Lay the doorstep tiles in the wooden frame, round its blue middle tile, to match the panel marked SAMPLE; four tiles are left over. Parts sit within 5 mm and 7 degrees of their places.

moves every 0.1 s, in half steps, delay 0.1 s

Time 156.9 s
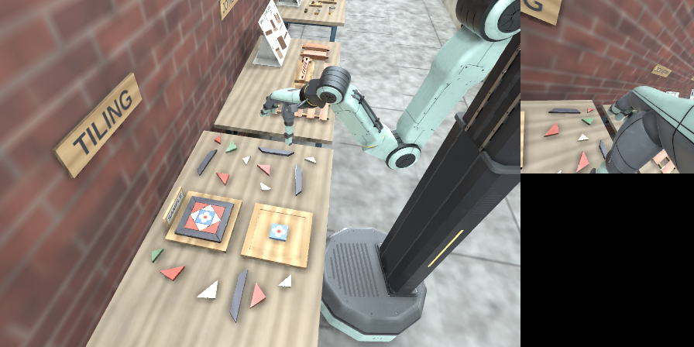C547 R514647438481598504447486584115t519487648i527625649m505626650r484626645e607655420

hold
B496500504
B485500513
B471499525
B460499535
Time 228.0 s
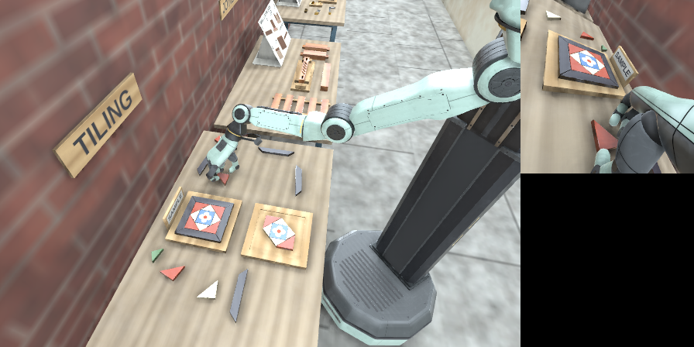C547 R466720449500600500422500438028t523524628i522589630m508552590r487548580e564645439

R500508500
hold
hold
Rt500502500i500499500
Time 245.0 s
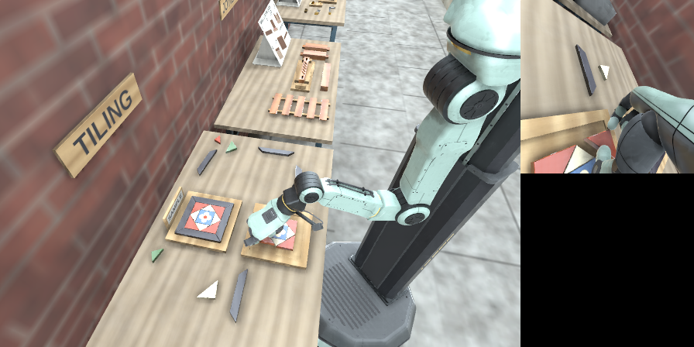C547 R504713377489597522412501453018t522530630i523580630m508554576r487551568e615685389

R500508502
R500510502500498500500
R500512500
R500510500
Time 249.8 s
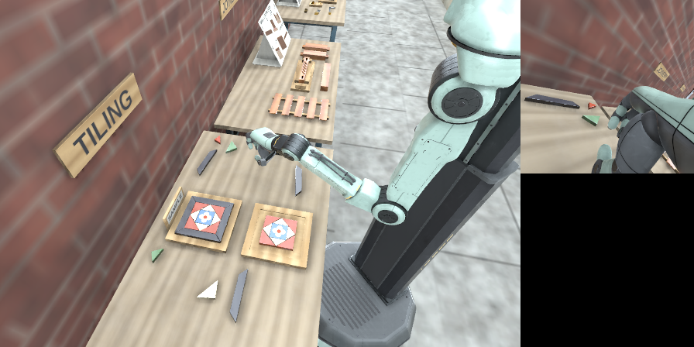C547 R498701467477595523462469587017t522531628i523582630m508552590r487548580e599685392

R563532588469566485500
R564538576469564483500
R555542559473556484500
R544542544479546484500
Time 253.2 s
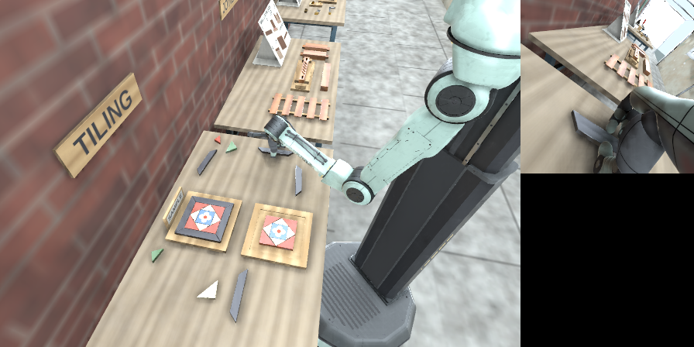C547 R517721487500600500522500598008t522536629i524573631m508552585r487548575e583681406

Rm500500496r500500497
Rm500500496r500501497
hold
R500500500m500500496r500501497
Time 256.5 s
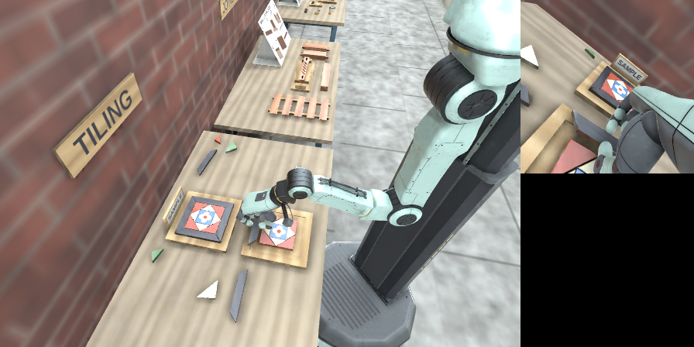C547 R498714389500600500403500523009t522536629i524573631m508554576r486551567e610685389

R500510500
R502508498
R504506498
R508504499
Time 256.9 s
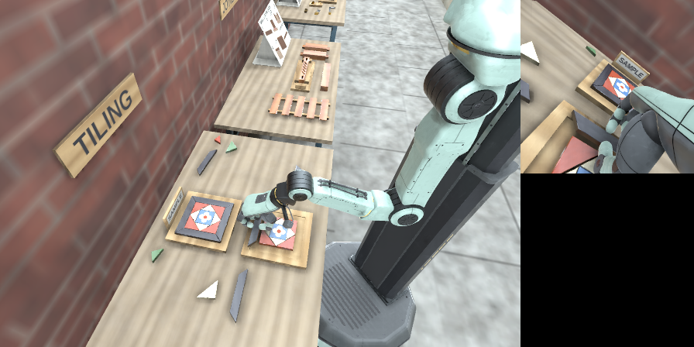C547 R499716389500600500403500523009t522536629i524573632m508554576r486551567e611685389

R510502499
R508500499
R506500499
hold
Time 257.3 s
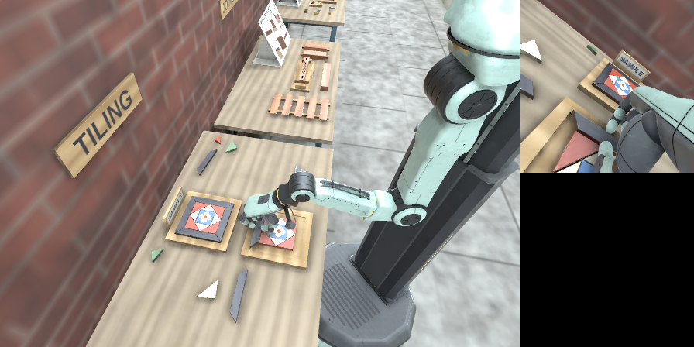C547 R500717388500600500403500523009t522536629i524573632m508554576r486551567e613685389

R500500500
hold
R500500500
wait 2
R500500500t500506497i501493497
Rt500501500i500499500
Rt500499500i500501500
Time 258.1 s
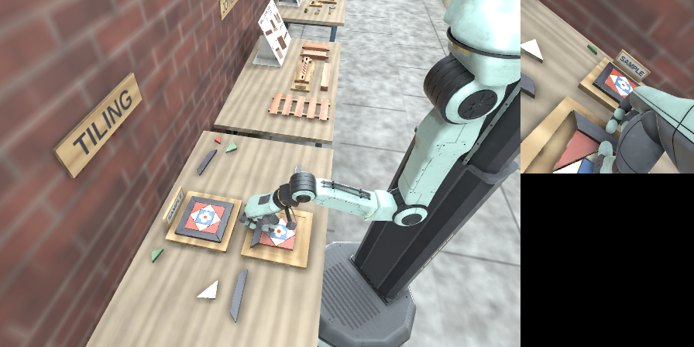C547 R501717388500600500403500523009t522536629i524573632m508554576r486551567e613685389

hold
Rt500498500i500502500m500500501r500500501
Rt500496500i499505499m500499506r500498506
Rt500498500m500500507r501497508
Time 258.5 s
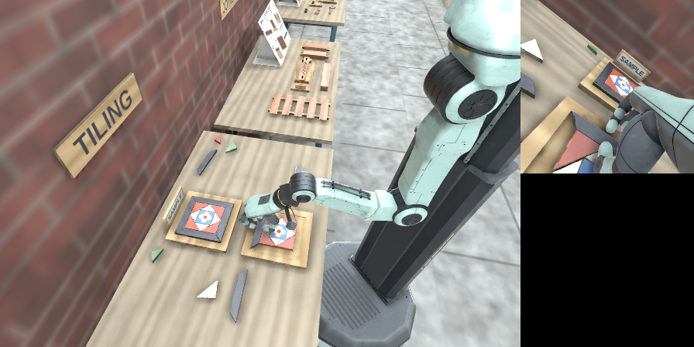C547 R501717388500600500403500523010t522535629i524574632m508554576r486551567e613685389

Rt500500499m500500507r501497508
Rt500501500i500501500m500500507r501499506
Rt500501500m500499506r500500505
hold
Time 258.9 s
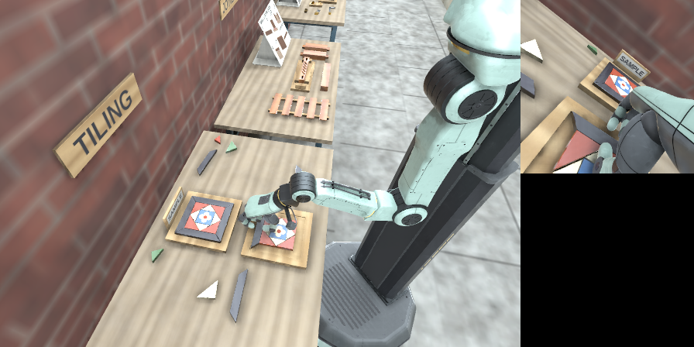C547 R501717388500600500403500523013t522534628i523579631m508554585r487548576e613685389

R500498500m500499502
R498490502
R496474506500500504500
R487460517501500514500t500497500i499503500
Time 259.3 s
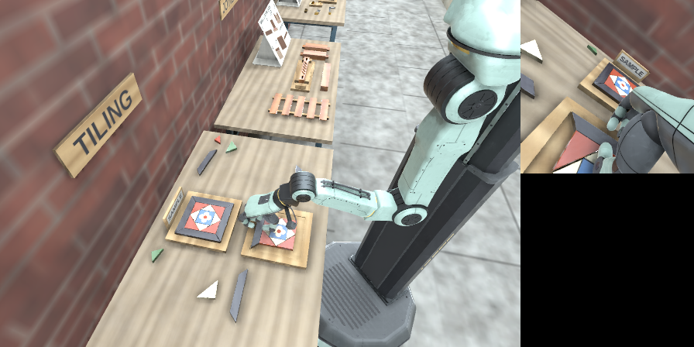C547 R500715389500600500403500523012t522534629i523579631m508552589r487548580e613685389

R473452534501502530500
R462450551504502543500t500497500
R455452560506502549500
R448456566508504551500
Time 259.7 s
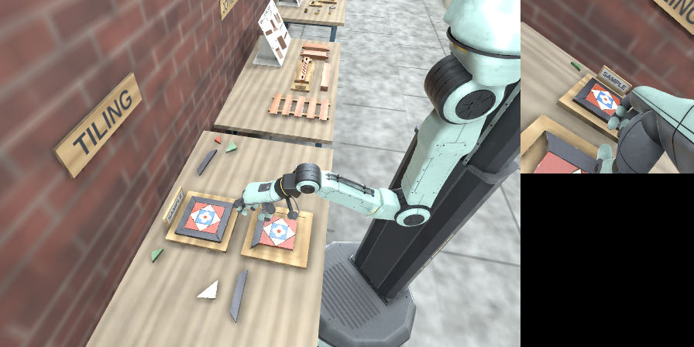C547 R493705397475597502406475524017t522531629i523582631m508552589r487548580e618684387

R444460573512506549500
R441464577514506547500
R439470583514508543500
R436478589515508535500
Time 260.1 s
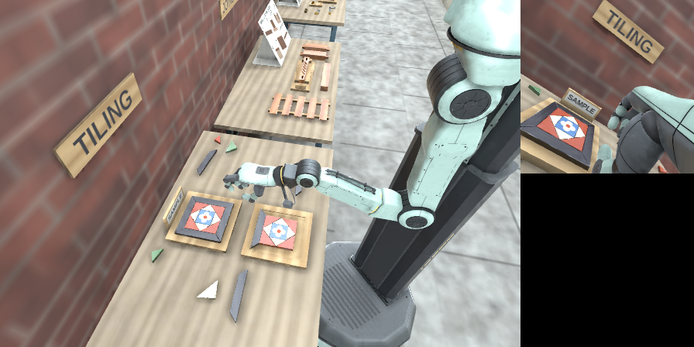C547 R478695414443582511422443523017t522531629i523582631m508552589r487548580e616684386

R434486593514508523500
R433494599511510509500
R435506601505510492500
R437516599498508478500
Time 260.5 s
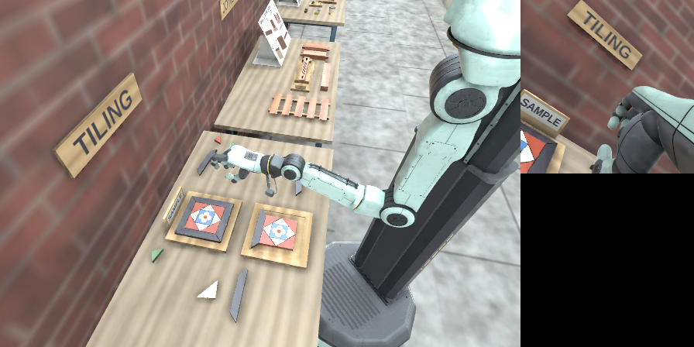C547 R464693435435573521431432522017t522531629i523582631m508552589r487548580e599685391

R444524590493506467500
R451530580489506461500
R458534571488506457500
R465536561484506456500
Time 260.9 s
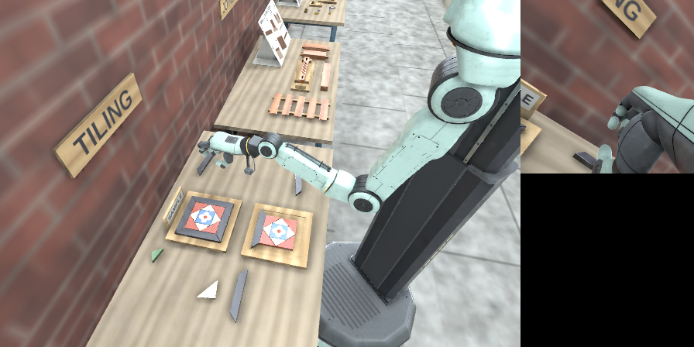C547 R454698452452586519419449528017t522531629i523582631m508552589r487548580e582682400

R467538557484504456500
R469540552483502460500
R474540544485504467500
R479540536486504471500
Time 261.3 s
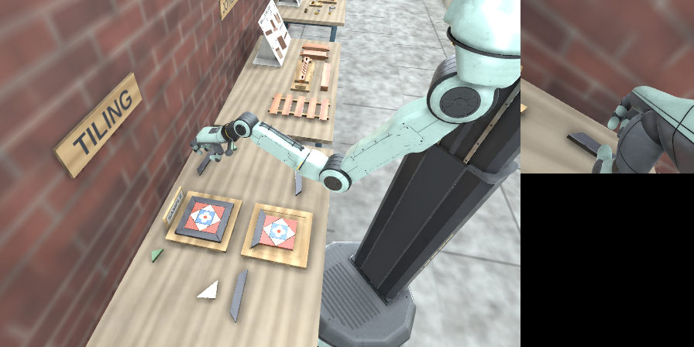C547 R447709466486599506408485536017t522531629i523582631m508552589r487548580e557668416

R486534523492502479500
R493528513497500488500
R498518504499500494500
hold
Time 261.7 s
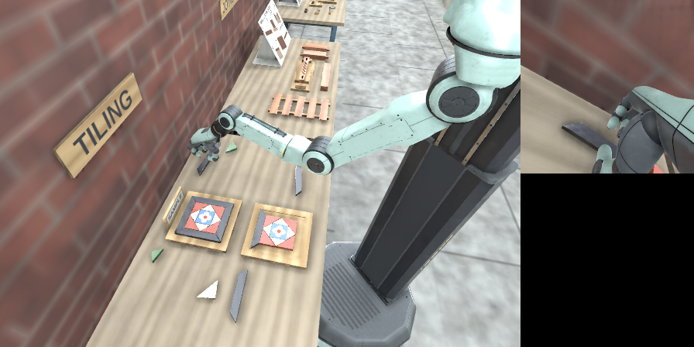C547 R445717470501600500407501537017t522531629i523582631m508552589r487548580e549661421

hold
R500500500
hold
R500508502
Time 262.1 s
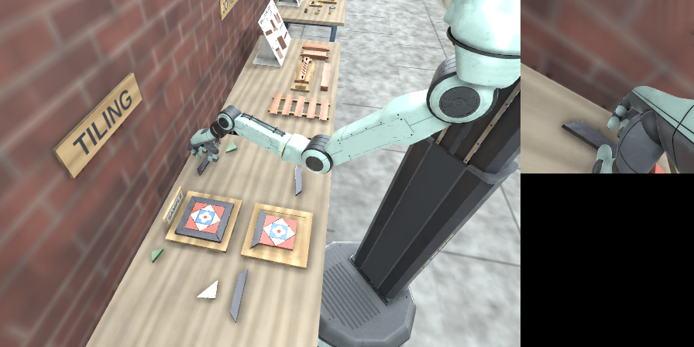C547 R445717470501600500407501537017t522531629i523582631m508552589r487548580e549661421

R498516502
R498518502
R500518500
R500512500500502502500
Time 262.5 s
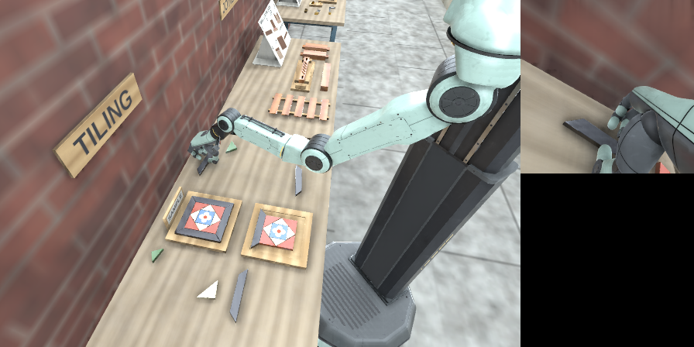C547 R444721471501600500407501537017t522531629i523582631m508552589r487548580e548661421

R500508500
R500504500
hold
R500500500t500501500i500498500
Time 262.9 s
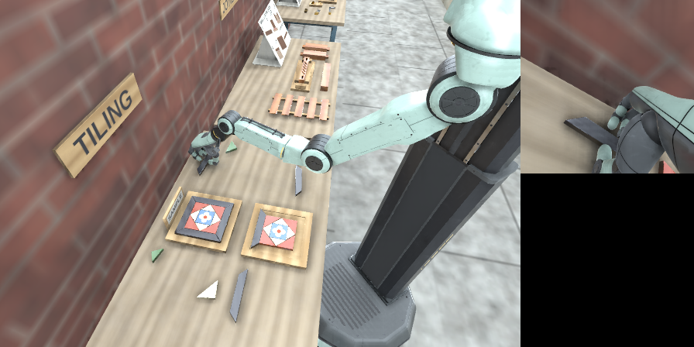C547 R444722471500600500408500538017t522531629i523582631m508552589r487548580e549661421

Rt500505500i501495500
Ri501494500
Ri501494500
Rt500502500i500494500
Rt500499500i500494500
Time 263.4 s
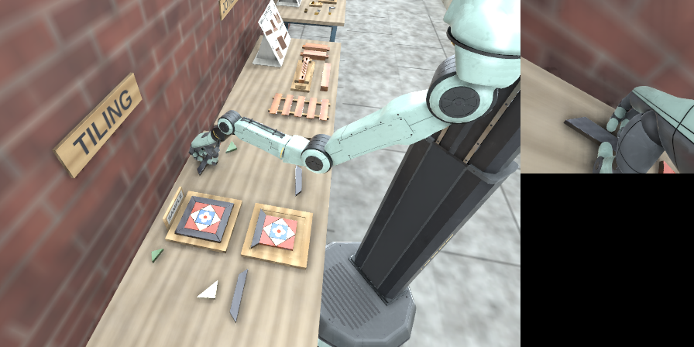C547 R444722471500600500408500538009t522535629i524575631m508552589r487548580e549661421

Rt500496500i500497500
Rt501502499i501497498m500500499r500500499
Rm500500497r500500498
Rt501505499i501497498r500500497
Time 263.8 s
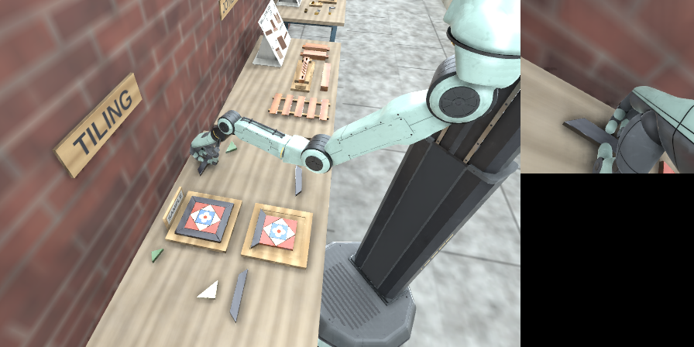C547 R444722471500600500408500538009t522533629i524572631m508552589r487548579e549661421

Ri501495498m500500497r500500497
Rt500504498i501494497m500500497r500501497
Ri501493497m500500497r500501497
hold
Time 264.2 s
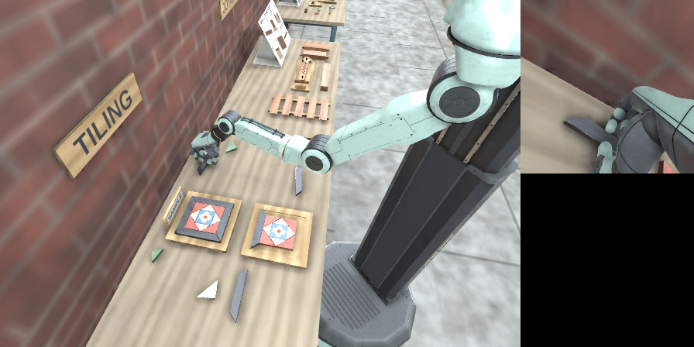C547 R444722471500600500408500538008t523535629i524573631m508552585r487549575e549661421

R500486500t500506497i501492496m500500497r500501498
R500468498500498500500
R510454479500488500500t500507497i501491496m500501497r500500498
R526450454500474500500
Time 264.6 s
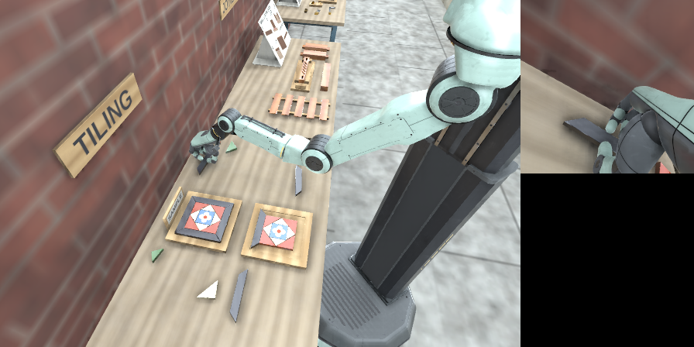C547 R444718471500600500407500537008t523535629i524573631m508553582r487550573e549661421

R540458427500460500500t500508496i502490495m500500498r500500498
R550472408500448498500
R555488396500440498500t500510495i502489495m500500498r500501498
R555496394498438498500
